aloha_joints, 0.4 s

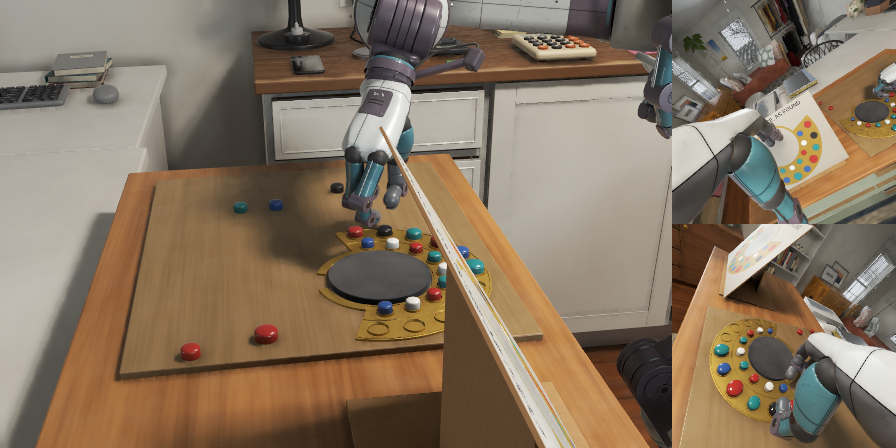R joints 129 34 -85 113 76 -62 30, 688 86 49, 0 0 -100, 59 80 0, 19, tips 24 31 133, 25 85 135, 9 54 92. L joints 42 87 45 115 93 -103 24, 508 527 321, 0 0 -100, -100 0 0, 119, tips 21 14 152, 30 -130 154, 6 -130 154. Torso joints 268. Base. Camera 858 1009 479, -11 -90 -43, -99 13 -2
[0.729, 1.519, 0.787, 2.015, 1.630, -1.794, 0.419, 1.00, 0.021, 0.014, 0.152, 0.030, -0.130, 0.154, 0.006, -0.130, 0.154, 2.243, 0.585, -1.485, 1.967, 1.332, -1.075, 0.517, 0.16, 0.024, 0.031, 0.133, 0.025, 0.085, 0.135, 0.009, 0.054, 0.092, 0.268, 0.000, 0.000, 0.000]

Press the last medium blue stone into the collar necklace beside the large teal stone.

[0.729, 1.520, 0.787, 2.015, 1.631, -1.795, 0.419, 1.00, 0.021, 0.014, 0.152, 0.030, -0.130, 0.154, 0.006, -0.130, 0.154, 2.230, 0.677, -1.474, 1.854, 1.395, -1.055, 0.375, 0.15, 0.024, 0.031, 0.133, 0.025, 0.085, 0.135, 0.009, 0.054, 0.093, 0.268, 0.000, 0.000, 0.000]
